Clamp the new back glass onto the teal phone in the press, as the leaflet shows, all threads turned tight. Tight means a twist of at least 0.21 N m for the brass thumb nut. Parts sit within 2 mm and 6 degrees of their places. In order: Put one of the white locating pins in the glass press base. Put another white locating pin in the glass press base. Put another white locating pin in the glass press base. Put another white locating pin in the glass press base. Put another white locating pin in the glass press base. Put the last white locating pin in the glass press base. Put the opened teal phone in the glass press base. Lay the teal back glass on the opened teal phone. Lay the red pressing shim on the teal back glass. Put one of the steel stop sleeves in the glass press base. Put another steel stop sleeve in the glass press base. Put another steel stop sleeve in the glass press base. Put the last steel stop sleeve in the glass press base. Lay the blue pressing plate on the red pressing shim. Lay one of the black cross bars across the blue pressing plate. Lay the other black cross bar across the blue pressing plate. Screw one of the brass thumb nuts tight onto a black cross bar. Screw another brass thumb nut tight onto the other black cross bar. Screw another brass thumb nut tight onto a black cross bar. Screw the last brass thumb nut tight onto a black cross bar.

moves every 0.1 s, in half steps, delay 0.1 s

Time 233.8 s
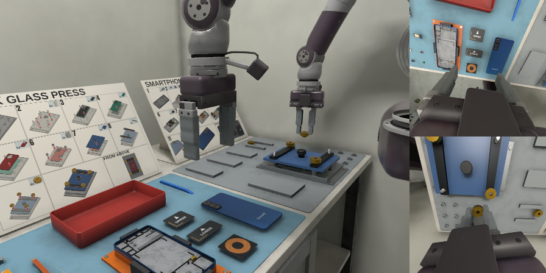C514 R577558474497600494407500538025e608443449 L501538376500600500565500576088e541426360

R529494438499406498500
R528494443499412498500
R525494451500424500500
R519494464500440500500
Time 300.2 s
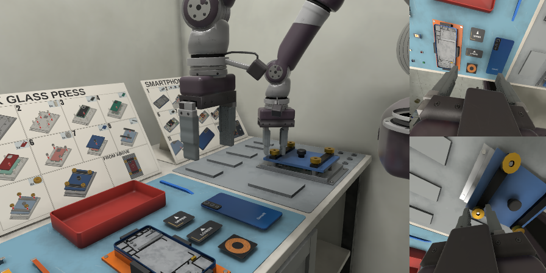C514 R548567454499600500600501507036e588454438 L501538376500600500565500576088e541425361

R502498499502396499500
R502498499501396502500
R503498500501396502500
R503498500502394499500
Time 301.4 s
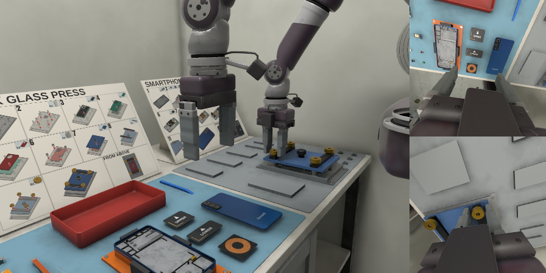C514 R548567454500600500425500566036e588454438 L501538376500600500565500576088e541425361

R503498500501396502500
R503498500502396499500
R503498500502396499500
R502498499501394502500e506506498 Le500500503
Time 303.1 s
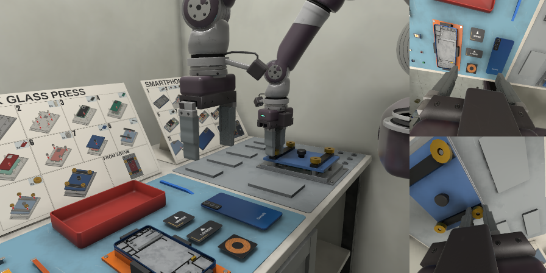C514 R548567454500600500412500452025e588454438 L501538376500600500565500576088e541425361

R502498499498606501500
R502498499498606501500
R502498499498604501500
R502498499498604501500
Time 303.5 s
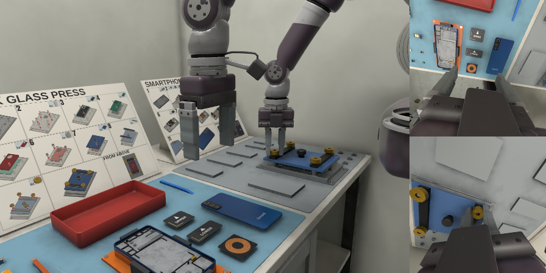C514 R548567454500600500404500527025e588454438 L501538376500600500565500576088e541425361

R502498499498606501500
R502498499497606503500
R502498499498604504500
R502498499498604501500
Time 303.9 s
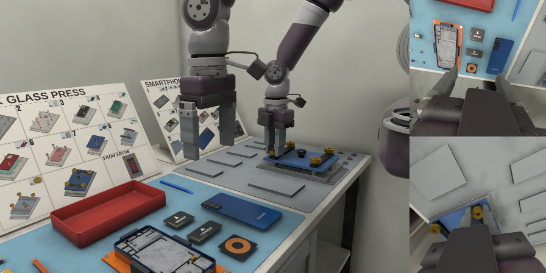C514 R548567454500600500451500587025e588454438 L501538376500600500565500576088e541425361

R502498499498606501500
R502498499498604501500
R502498499498604501500
R502498499498606501500
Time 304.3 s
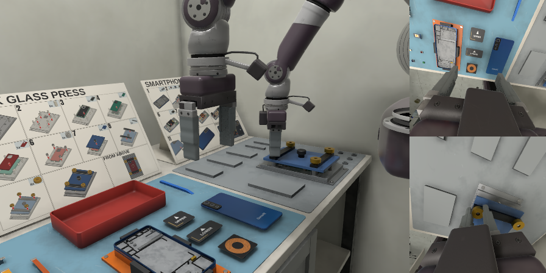C514 R548567454500600500526500596025e588454438 L501538376500600500565500576088e541425361

R502498499498606501500
R502498499497606503500
R502498499497604503500
R502498499497604503500
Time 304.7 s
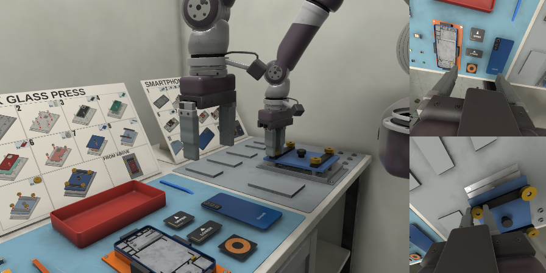C514 R548567454501600501587499549025e588454438 L501538376500600500565500576088e541425361

R502498499498604501500
R503498500498606501500
R503498500500606503500
R503498500500606503500
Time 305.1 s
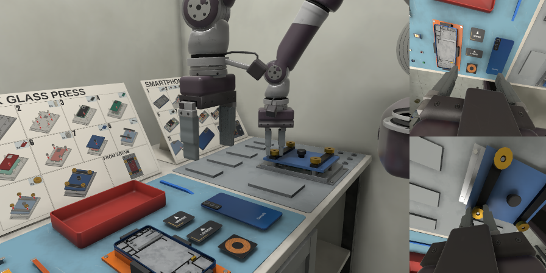C514 R548567454501600500596499474025e588454438 L501538376500600500565500576088e541425361

R503498500500604503500
R503498500500604503500
R503498500498606501500e506506498 Le498502501
R503498500498606501500
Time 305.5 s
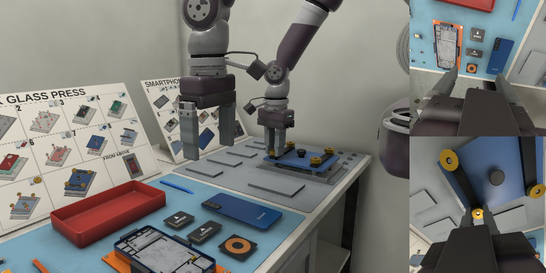C514 R548567454500600500550500413025e588454438 L500538376500600500565500576088e541425361

R503498500498598501500
R503498500498562501500
hold
hold
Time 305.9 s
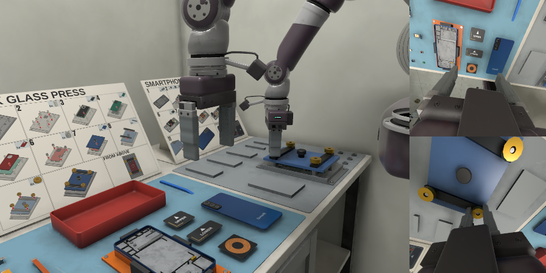C514 R548567454500600500486500401025e588454438 L500538376500600500565500576088e541425361

hold
R502498499500500500511
hold
hold
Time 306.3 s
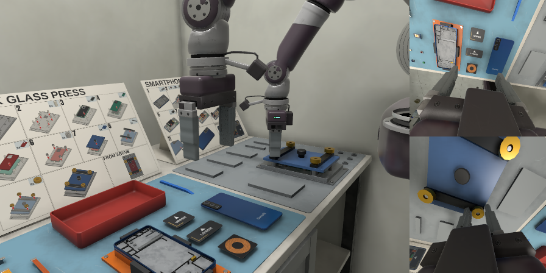C514 R548567454500600500485500401036e588455438 L501538376500600500565500576088e541425361

R503498500
R503498500498476501500
R503498500501436502500
R503498500501406502500
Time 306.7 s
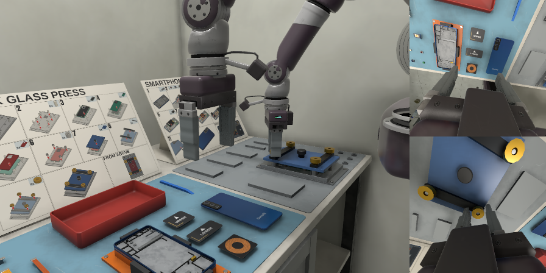C514 R548567454500600500498500400036e588454438 L500538376500600500565500576088e541425361

R502498499500396500500
R502500499502394499500
R503500500503394500500
R503498500500396500500
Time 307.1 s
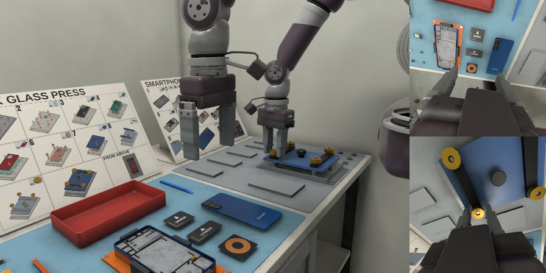C514 R548567454500600500569500427036e588454438 L501538376500600500565500576088e541425361

R503498500500396500500
R503498500500396500500
R503498500502394499500
R503498500502394499500
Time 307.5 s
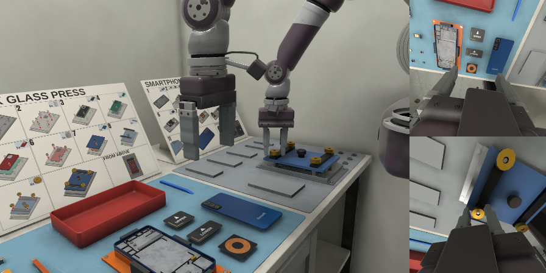C514 R548567454500600500600500497036e588454438 L501538376500600500565500576088e541425361

R502500499500396500500
R502500499500396500500
R503498500501394502500
R504498499501394502500
